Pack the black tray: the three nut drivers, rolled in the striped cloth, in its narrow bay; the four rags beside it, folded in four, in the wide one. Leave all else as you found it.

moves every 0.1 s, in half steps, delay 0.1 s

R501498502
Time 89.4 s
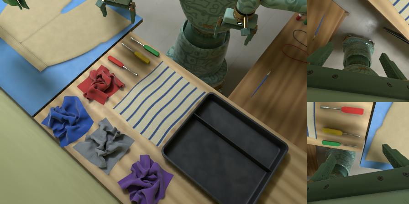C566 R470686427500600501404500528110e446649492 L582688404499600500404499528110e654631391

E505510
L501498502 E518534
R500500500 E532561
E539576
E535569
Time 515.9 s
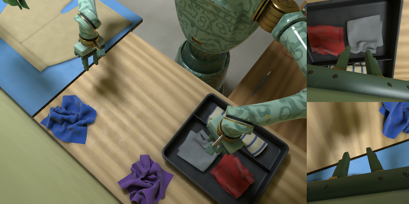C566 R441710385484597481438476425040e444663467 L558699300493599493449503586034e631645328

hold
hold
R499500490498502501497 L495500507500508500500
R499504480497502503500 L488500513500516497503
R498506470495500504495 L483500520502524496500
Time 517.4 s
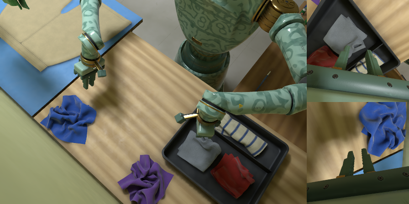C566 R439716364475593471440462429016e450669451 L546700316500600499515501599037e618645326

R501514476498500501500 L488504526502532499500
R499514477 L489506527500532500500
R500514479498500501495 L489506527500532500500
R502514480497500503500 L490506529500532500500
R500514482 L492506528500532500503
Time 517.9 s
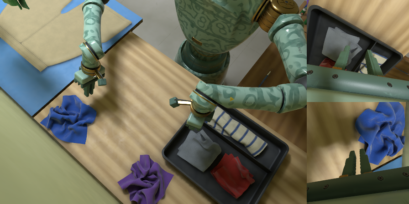C566 R439720358475592471440461430011e453671446 L543702322500600500542500591037e615647326

R501514483498500501500 L493506526501530502500
R503512485 L495506525501526502500
R502510490498500501500 L497506518500520500500
R500506494498500501503 L497502513500514500500
L498500507
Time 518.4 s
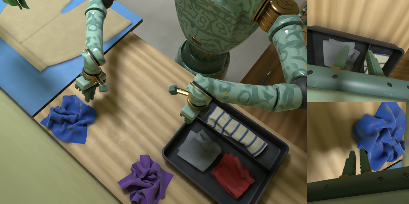C566 R439724354473591469441460430011e455673443 L541704328500600500563500578040e614649325

R502498499500500500495 L500500503500502500500
R501498502
hold
L501498502
hold
hold
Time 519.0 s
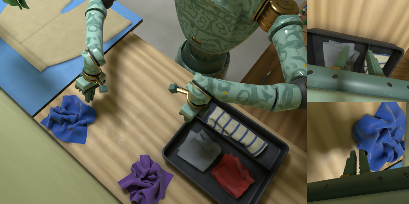C566 R439724353473591469441459430008e455673442 L541704329500600500564500576040e613649325

R499504498
R497508497
R496512495
R495512494
R494512492497498500500
R491512489
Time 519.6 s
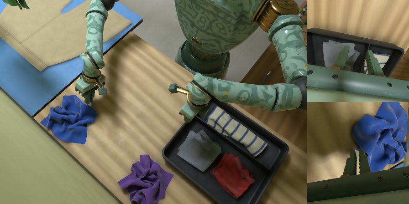C566 R438727352474591469441459430008e457675441 L541704329500600500564500576040e613649325

R491512489
R491510489
R490506488
R491504489
R495502491
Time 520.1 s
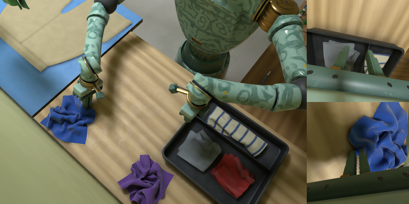C566 R435730349474591468441459430008e460675437 L541704329500600500564500576040e613649325

R495500494
hold
hold
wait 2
R500500500
R500502500
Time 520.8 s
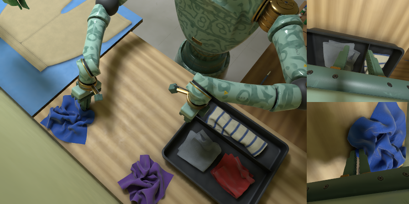C566 R434730347474591468442459430008e460675436 L541704329500600500564500576040e613649325

R500504500
R504504505500504500500
R513504512502508499500
R525506521502512499500
R536510527502518499500
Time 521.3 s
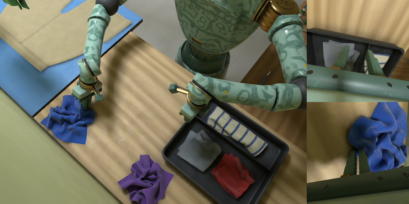C566 R435731348473591469440459432007e460676437 L541704329500600500564500576040e613649325

R546514527503522497500
R552518522503524497500
R558522514502524496500
R565524506502522493500
R572526499502520490500
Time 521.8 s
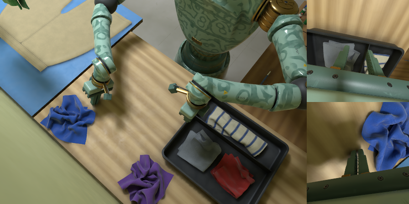C566 R444731354463590476427456447004e460677438 L541704329500600500565500576040e613649325

R579528494501518489500
R583530490501516489500
R586532487500514487500
R589532488501510486500
R591532486501510486500
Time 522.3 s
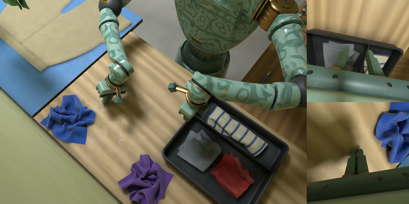C566 R455731354458589482420454460003e464678433 L540703330500600500565500576040e613649325

R502502496500500500504 L502502496 B500500500
R492500496500496500500
hold
R510502499499500496500
hold
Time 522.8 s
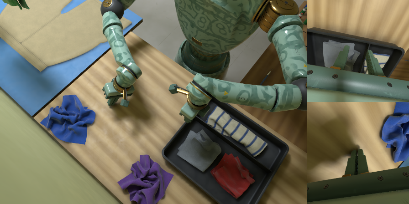C566 R460731352456589484419454463003e466678431 L541704329500600500564500577040e614649325

R504502502502500499507
R503494503500498497500
R503488503498494494514
R491476502496488495500
R479474502496482501511
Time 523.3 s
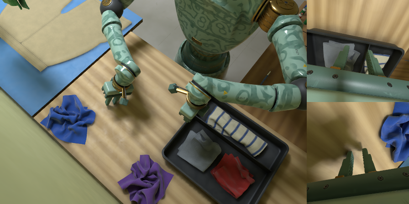C566 R460729353459590482419455461023e463677433 L541704329500600500565500576040e613649325

R469476500494480505500
R463482500494480505511
R459486498495482507500
R458490496495482507512
R458492494495482507500
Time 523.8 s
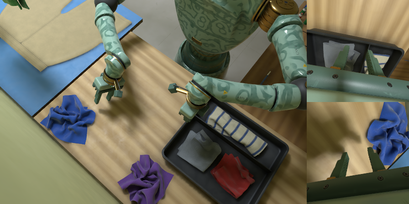C566 R450724352460587471430450449057e458675440 L541704329500600500565500576040e613649325

R458494491494482505510
R461494488494484505500
R460494487494484505509
R461494485494484505500
R464496486495486504504
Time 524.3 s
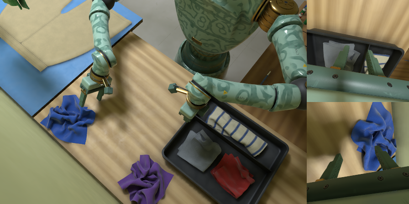C566 R438722349462583460441445441076e456675443 L541704329500600500565500576040e613649325

R473498486495490504500
R482498491497494503500
R492498496498496501500
hold
R500498500
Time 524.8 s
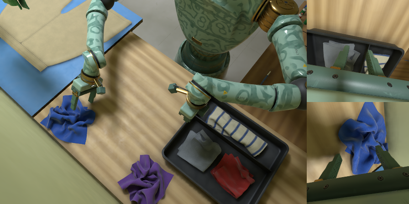C566 R433722347463582456447442438080e456675443 L541704329500600500565500576040e613649325

hold
hold
R499498498
R496498495
R494496492
R491496489498500501500
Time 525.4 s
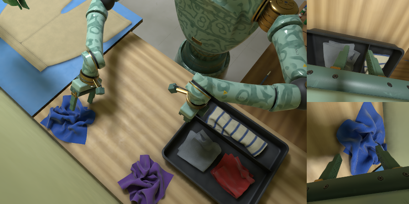C566 R432722346463582455447442438080e456675443 L541704329500600500565500576040e613649325

R491496486
R490498488
R490500488501500502500
R491506489
R492510491
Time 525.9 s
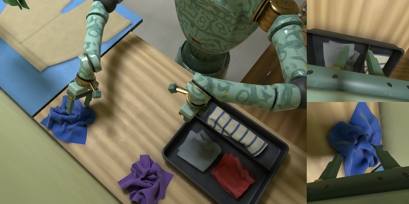C566 R429722342462581456448442438080e459674438 L541704329500600500565500576040e613649325

R494512492
R496510495
R499506498
R500502500
hold
